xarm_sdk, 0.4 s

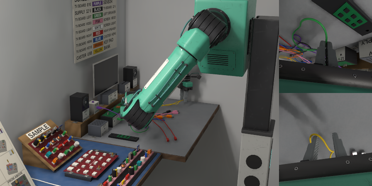R 377 -623 47, 2 2 -100, -73 68 0, 31. L 504 -72 66, 27 -53 -80, 89 46 0, 3. Base. Camera -227 1705 803, 34 -89 -29, -93 -36 1
right.set_servo_cartesian([376.7, -623.4, 46.9, -179.8, 1.7, -133.1])
right.set_gripper_position(236)
left.set_servo_cartesian([504.1, -72.1, 65.7, -179.7, 36.6, 117.7])
left.set_gripper_position(21)
base.move(0.0, 0.0, 0.0)

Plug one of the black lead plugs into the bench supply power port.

right.set_servo_cartesian([397.1, -552.1, 106.2, -179.9, 1.3, -150.0])
right.set_gripper_position(306)
left.set_servo_cartesian([503.8, -71.5, 66.0, -179.8, 36.6, 117.7])
left.set_gripper_position(0)
base.move(0.1, 0.0, 0.0)
